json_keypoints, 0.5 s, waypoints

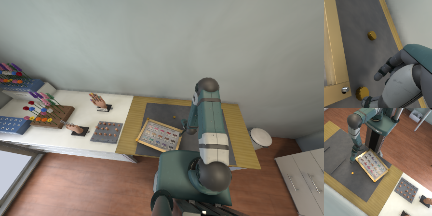R 454 16 50, 10 -25 -96, 93 37 0, 21, tips 15 21 124, 15 72 126, 6 43 74. Base. Camera 11 180 967, 56 6 -83, 11 -99 0
{"arm": {"points": [442.3, 45.9, 165.3, 434.7, 8.5, 49.7, 473.0, 23.9, 49.6], "thumb": [14.9, 21.4, 124.1], "index": [15.4, 72.1, 125.6], "middle": [6.0, 43.2, 73.7]}, "base": [0.0, 0.0, 0.000]}

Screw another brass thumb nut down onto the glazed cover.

{"arm": {"points": [441.8, 39.2, 152.3, 434.7, 1.4, 36.9, 472.1, 16.0, 36.8], "thumb": [15.0, 23.8, 124.6], "index": [15.4, 69.2, 125.6], "middle": [5.9, 43.2, 73.8]}}
